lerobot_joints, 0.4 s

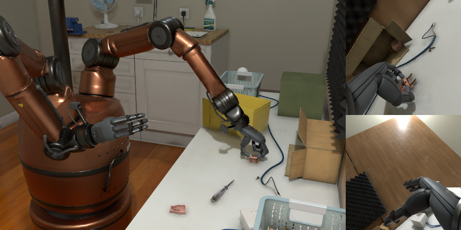R joints 66 38 16 143 -68 -95 56, 388 -278 257, 69 71 16, 65 -70 31, 81, tips 13 -10 103, 18 89 104, 3 90 105, -11 90 102. L joints -22 71 -27 77 125 -4 -109, 649 74 17, 0 -1 -100, -100 -6 0, 13, tips 14 -21 91, 14 -56 92, 5 -37 58, -8 -35 51. Torso joints 40. Camera 764 -1053 585, -32 88 -35, 94 34 0
{"right_j1.pos": 65.6, "right_j2.pos": 38.2, "right_j3.pos": 16.4, "right_j4.pos": 143.0, "right_j5.pos": -68.1, "right_j6.pos": -94.9, "right_j7.pos": 56.2, "right_grip.pos": 100, "right_thumb_x.pos": 12.5, "right_thumb_y.pos": -10.3, "right_thumb_z.pos": 103.3, "right_index_x.pos": 17.8, "right_index_y.pos": 89.0, "right_index_z.pos": 104.3, "right_middle_x.pos": 3.3, "right_middle_y.pos": 89.6, "right_middle_z.pos": 105.3, "right_ring_x.pos": -10.6, "right_ring_y.pos": 89.9, "right_ring_z.pos": 102.2, "left_j1.pos": -22.2, "left_j2.pos": 71.1, "left_j3.pos": -27.4, "left_j4.pos": 77.0, "left_j5.pos": 125.0, "left_j6.pos": -4.4, "left_j7.pos": -109.4, "left_grip.pos": 16, "left_thumb_x.pos": 14.2, "left_thumb_y.pos": -20.6, "left_thumb_z.pos": 90.8, "left_index_x.pos": 14.3, "left_index_y.pos": -55.7, "left_index_z.pos": 91.8, "left_middle_x.pos": 5.1, "left_middle_y.pos": -36.7, "left_middle_z.pos": 57.7, "left_ring_x.pos": -8.3, "left_ring_y.pos": -34.8, "left_ring_z.pos": 51.1, "t1.pos": 40.1}

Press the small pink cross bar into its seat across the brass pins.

{"right_j1.pos": 65.6, "right_j2.pos": 38.2, "right_j3.pos": 16.4, "right_j4.pos": 143.0, "right_j5.pos": -68.1, "right_j6.pos": -94.9, "right_j7.pos": 56.2, "right_grip.pos": 100, "right_thumb_x.pos": 12.5, "right_thumb_y.pos": -10.3, "right_thumb_z.pos": 103.3, "right_index_x.pos": 17.8, "right_index_y.pos": 89.0, "right_index_z.pos": 104.3, "right_middle_x.pos": 3.3, "right_middle_y.pos": 89.6, "right_middle_z.pos": 105.3, "right_ring_x.pos": -10.6, "right_ring_y.pos": 89.9, "right_ring_z.pos": 102.2, "left_j1.pos": -21.7, "left_j2.pos": 71.4, "left_j3.pos": -27.2, "left_j4.pos": 76.5, "left_j5.pos": 124.8, "left_j6.pos": -4.4, "left_j7.pos": -109.4, "left_grip.pos": 12, "left_thumb_x.pos": 14.0, "left_thumb_y.pos": -22.4, "left_thumb_z.pos": 89.6, "left_index_x.pos": 14.6, "left_index_y.pos": -51.9, "left_index_z.pos": 90.3, "left_middle_x.pos": 5.1, "left_middle_y.pos": -36.7, "left_middle_z.pos": 58.1, "left_ring_x.pos": -8.3, "left_ring_y.pos": -34.4, "left_ring_z.pos": 51.4, "t1.pos": 40.1}
